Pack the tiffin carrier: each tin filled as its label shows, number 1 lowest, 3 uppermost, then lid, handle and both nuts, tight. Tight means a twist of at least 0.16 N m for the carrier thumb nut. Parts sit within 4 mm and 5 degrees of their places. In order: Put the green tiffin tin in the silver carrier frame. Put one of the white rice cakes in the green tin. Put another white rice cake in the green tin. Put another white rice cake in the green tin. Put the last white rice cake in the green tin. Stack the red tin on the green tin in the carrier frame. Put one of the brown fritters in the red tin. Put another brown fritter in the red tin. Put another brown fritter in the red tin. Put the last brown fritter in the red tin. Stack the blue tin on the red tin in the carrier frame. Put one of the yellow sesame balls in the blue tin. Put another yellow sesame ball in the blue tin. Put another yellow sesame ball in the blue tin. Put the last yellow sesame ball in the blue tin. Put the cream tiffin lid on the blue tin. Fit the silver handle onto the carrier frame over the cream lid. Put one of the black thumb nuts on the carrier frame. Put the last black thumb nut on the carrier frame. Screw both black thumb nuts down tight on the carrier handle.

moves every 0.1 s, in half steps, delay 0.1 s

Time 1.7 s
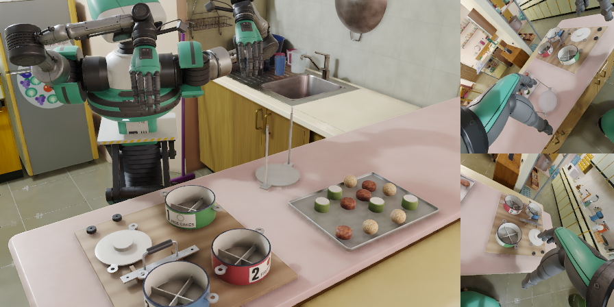C527 R453605534501600500514499401096t515488623i521606624m504606625r487607622l472604602e365575556 L512599585500600499486501599096t515512623i521394624m504394625r487393622l472396602e533602673

hold
Lm500502500
Li498500500m500519499r500511501l500502501
Li496500500m500544485r500542494l502524507
Li495500500m501556462r502564467l506554496
Li496500500m502543456r503553448l507562468
Lm502520467r502526452l504540454
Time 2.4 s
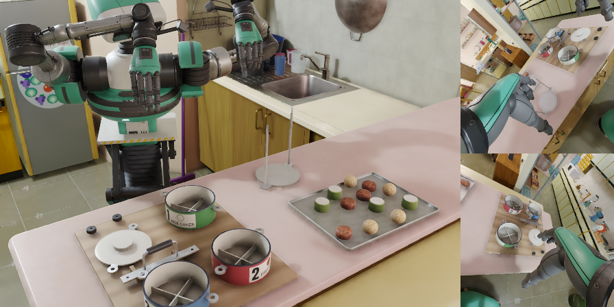C527 R453605534501600500515500401096t515488623i521606624m504606625r487607622l472604602e365575556 L512599585500600499486501599077t515512623i517395624m505446601r488448605l476435606e533602673

Lm501505486l502514464
Lm501502493r500500492
Lm500500495r500499497l501500497
Rm500498500 Ll501500498
Ri498500500m500481499r500489501l500498501 Ll501500498
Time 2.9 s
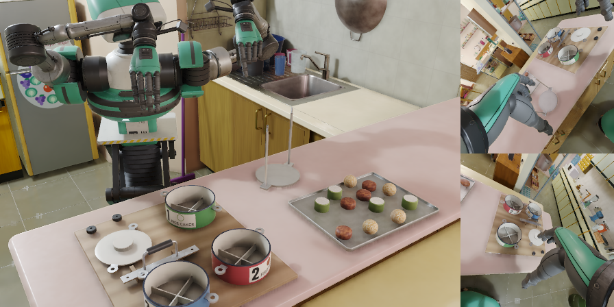C527 R453605534501600500515500401096t515488623i521606624m504606625r487607622l472604602e365575556 L512599585500600499486501599072t515512623i515395624m506457575r490460567l479462563e533602673

Ri496500500m500456485r500458494l502476507
Ri495500500m502444462r502436467l506446496 Ll500500498
Ri496500500m502457456r503447447l507438468
Rm502480467r502475452l504460454
Ll500499499
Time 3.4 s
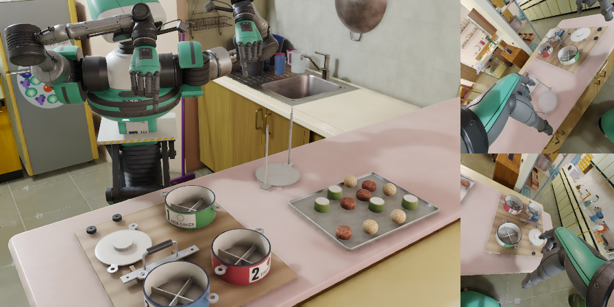C527 R453605534501600500514500401073t515488623i516605624m506546586r490540582l478542588e365575556 L512599585500600499486501599072t515512623i515395624m506457574r490460566l479462561e533602673

Rm500498493l501500485
Rm500500495r500500498l501500497
Rr500500499l501500498 B502503505
B507511517
Rl500500498 B513522533
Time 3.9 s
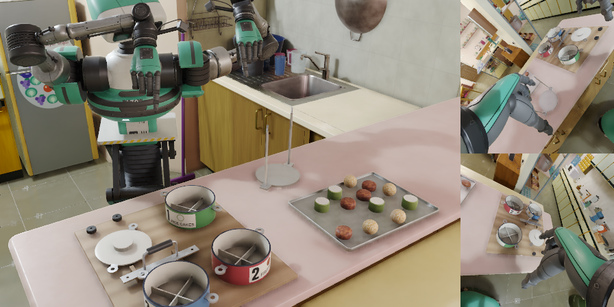C527 R455605534501600499517499401072t515488623i515605624m506543574r490540567l479539562e369575554 L514599587501600499484501599072t515512623i515395624m506457574r490460566l478461560e535602675

Rl500500498 B519533547
B523541559
B525546566
B525548569
B525546567
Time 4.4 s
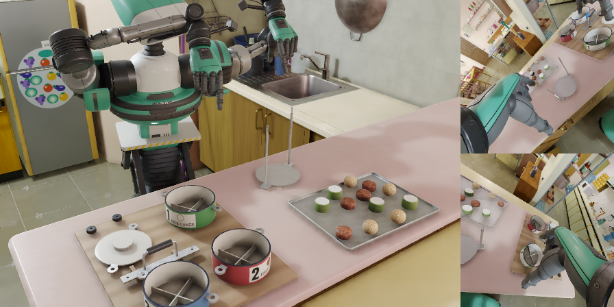C527 R497605536500600500535500406072t515488623i515605624m506543574r490540566l478539560e401575541 L544600599500600500465500594072t515512623i515395624m506457574r490460566l478461560e544602688

B522541561
B519534551
B514525537
B509514521
hold
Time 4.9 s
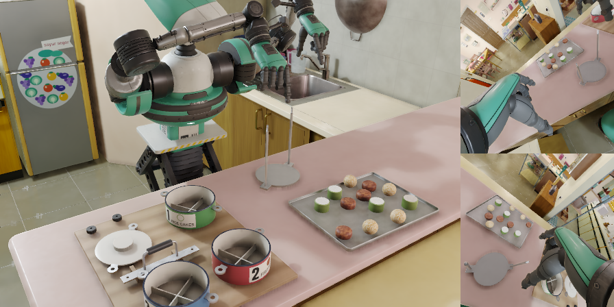C527 R535605547500600500552500415072t515488623i515605624m506543574r490540566l478539560e443575532 L570600617500600499448500586072t515512623i515395624m506457574r490460566l478461560e553602706

hold
hold
hold
hold
hold
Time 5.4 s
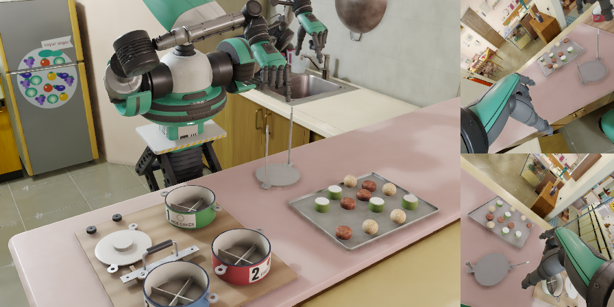C527 R534605547501600500553499415072t515488623i515605624m506543574r490540566l478539560e445575532 L568599617500600499448501585072t515512623i515395624m506457574r490460566l478461560e553602707

hold
hold
hold
hold
L502500499
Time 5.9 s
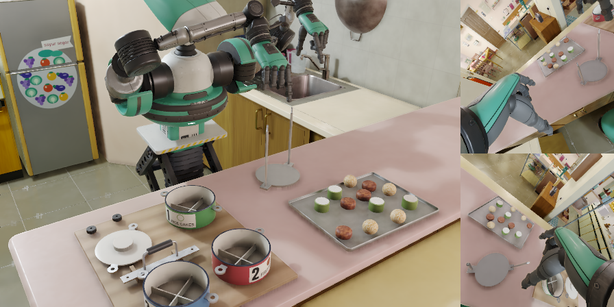C527 R534605547501600500553499415072t515488623i515605624m506543574r490540566l478539560e445575532 L569599617500600499448501585072t515512623i515395624m506457574r490460566l478461560e553602707

L507500492496502502500
L514502475494504506500
L522504456489508508500e535510477
L531508436486512512500e553516463
L539514416483514514500e560518452
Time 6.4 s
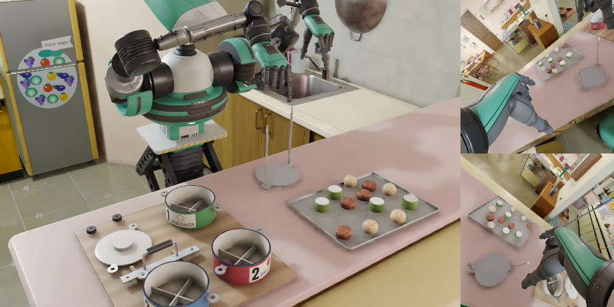C527 R534605547501600500553499415072t515488623i515605624m506543574r490540566l478539560e445575532 L572600610495600493452504587072t515512623i515395624m506457574r490460566l478461560e557603704

L543524398480514518500e564520441
L540536381481514519500e566526433
L533548367483514518500e566526419
L524562355484512517500
L512578348488512516500
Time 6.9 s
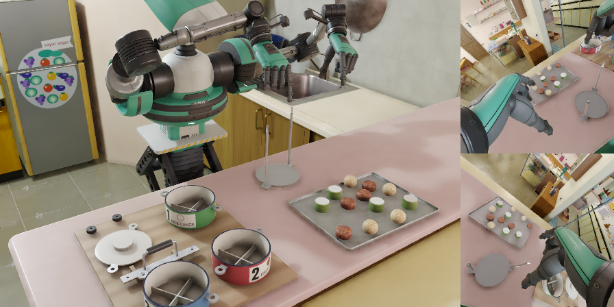C527 R535605547501600500553499415072t515488623i515605624m506543574r490540566l478539560e445575532 L582611575474594479463510592072t515512623i515395624m506457574r490460566l478461560e578610681

L497588350491512514500e546528400
L482596357492512511500e533522401
L468594369494510506500e523522404
L459596386496510502500e514524413
L456586406498510501500e508518426
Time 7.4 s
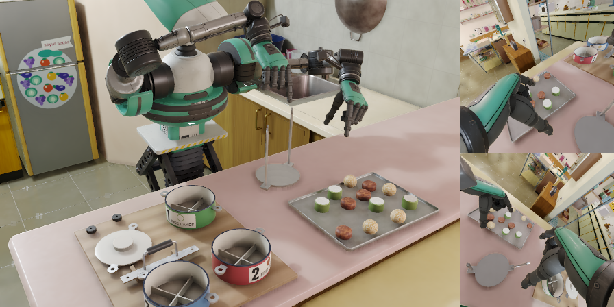C527 R535605547501600500553499415072t515488623i515605624m506543574r490540566l478539560e445575532 L578634541464591479472511595072t515512623i515395624m506457574r490460566l478461560e586616659

L460574426499508498500e503516437
L466558446498506496500e500512454
L477536465499504498500
L487516484499502498500
hold
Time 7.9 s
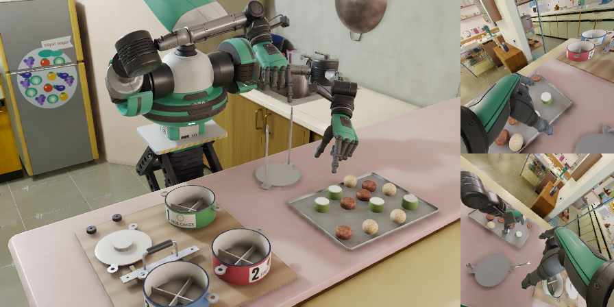C527 R535605547501600500553500415072t515488623i515605624m506543574r490540566l478539560e445575532 L569649525463591481479511597072t515512623i515395624m506457574r490460566l478461560e587620643

hold
L501500502
hold
hold
R498500501502500499500
R499500503506502499500
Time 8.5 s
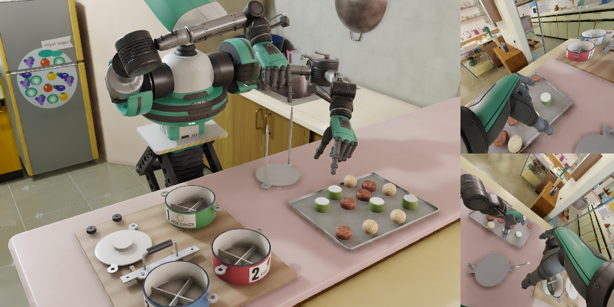C527 R535605547501600500553500415072t515488623i515605624m506543574r490540566l478539560e445575532 L569650525463591481479512597072t515512623i515395624m506457574r490460566l478461560e587620642

R501500506512502496500
R504502507515504494500e495502496
R505504509520506494500e493502495
R504502512526508493500e491508491
R505500513531508490500e489512488
